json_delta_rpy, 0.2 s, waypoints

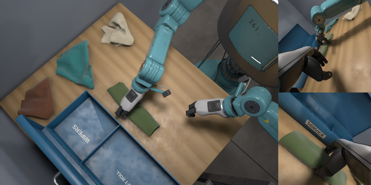R 612 -86 864, 0 0 -100, 99 11 0, 62, tips 16 8 124, 21 85 125, 4 86 125. L 428 83 953, 1 0 -100, -83 55 0, 31, tips 15 -24 124, 21 -70 125, 4 -70 125. Base. Camera 713 104 1773, -17 -24 -96, -82 57 1

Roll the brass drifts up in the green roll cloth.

{"right": {"position": {"x": -1.7, "y": -1.5, "z": -5.1}, "rotation": {"roll": -0.3, "pitch": 0.8, "yaw": -0.1}, "grip": 0.49, "thumb": {"thumb_x": -1.0, "thumb_y": 1.0, "thumb_z": 0.0}, "index": {"index_x": 0.0, "index_y": -1.0, "index_z": 0.0}, "middle": {"middle_x": 0.0, "middle_y": -4.7, "middle_z": 0.0}}, "left": {"position": {"x": 0.2, "y": -0.2, "z": 0.0}, "grip": 0.33, "index": {"index_x": -0.1, "index_y": 0.3, "index_z": 0.0}, "middle": {"middle_x": 0.0, "middle_y": -0.1, "middle_z": 0.0}}, "base": {"forward": -0.1, "left": -0.1, "turn_left": 0.0}}
